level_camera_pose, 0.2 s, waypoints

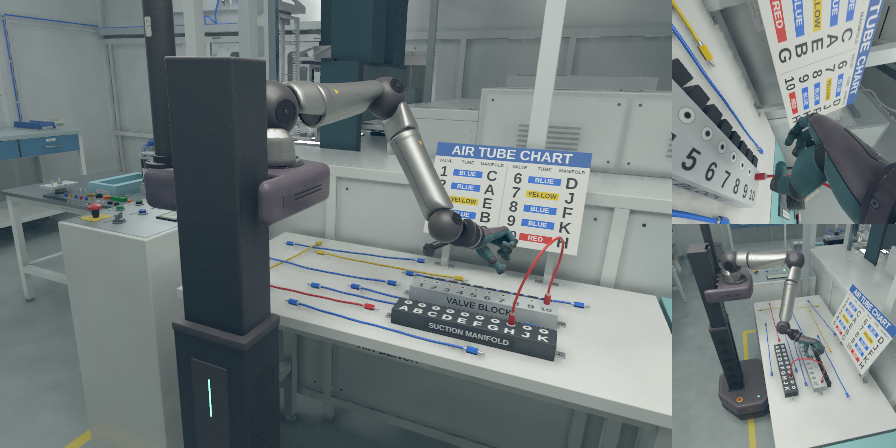R 439 430 1097, 70 71 -13, 45 -29 85, 15, tips 17 26 107, 17 68 108, 6 43 74, -10 40 66, -21 39 59. Base. Camera 554, 1 29 96, 100 -2 0
R610607524570571487545471585015t500500500i500500500m500500500r500500500l500500500 B500500500

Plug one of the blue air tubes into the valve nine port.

R610607524570570487545471585016i499500500l499500500 B499500502
